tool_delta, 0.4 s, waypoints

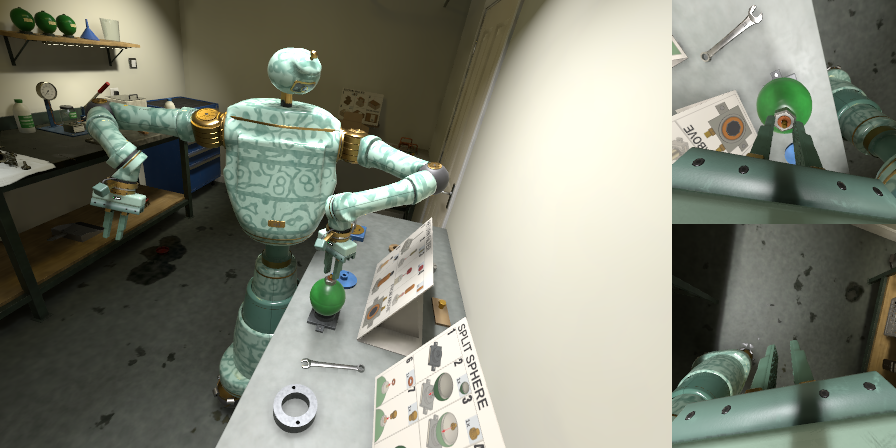R -540 511 745, -16 94 -30, -96 -22 -19, 19. L 67 554 746, 0 100 0, -69 0 72, 26. Base. Camera 733, 7 47 88, 99 -14 0

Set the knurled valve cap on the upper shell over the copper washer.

R500500500 L455471443513511500500 B500500500
